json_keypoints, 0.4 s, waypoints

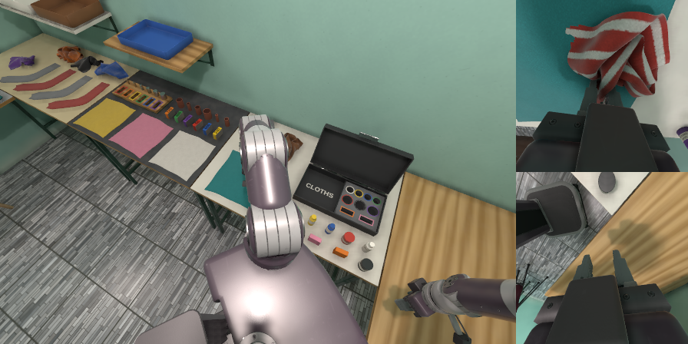R 386 -78 963, 0 0 -100, 100 0 0, 40. L 174 570 778, 0 -1 -100, 57 -82 1, 20. Base. Head 66 57. Camera -30 67 1724, 22 49 -84, 91 -41 0
{"right": {"points": [385.8, -78.3, 1082.8, 355.8, -77.9, 962.7, 415.8, -78.0, 962.8]}, "left": {"points": [173.9, 571.9, 898.0, 185.9, 553.9, 778.3, 162.9, 587.0, 777.8]}, "base": [0.0, 0.0, 0.000], "head": [1.148, 0.999]}

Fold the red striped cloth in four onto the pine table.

{"right": {"points": [386.9, -78.4, 1082.7, 355.9, -77.8, 962.9, 415.9, -78.0, 962.5]}, "left": {"points": [173.8, 571.7, 897.6, 183.9, 557.1, 777.7, 164.5, 584.2, 777.4]}, "base": [0.3, 0.7, 0.000], "head": [1.147, 0.999]}
